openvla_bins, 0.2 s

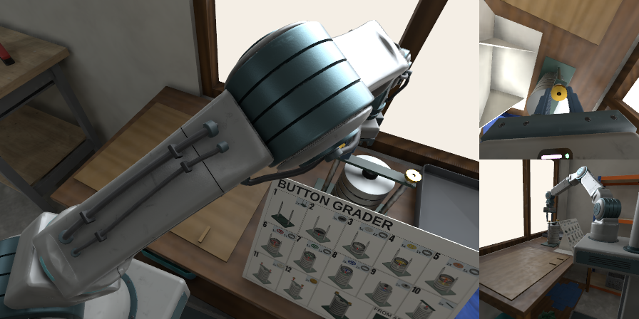R 248 -26 674, -2 62 78, 2 -78 62, 29. Base. Camera 753, 2 -62 -78

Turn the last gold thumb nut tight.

128 128 128 127 181 194 45 128 128 128
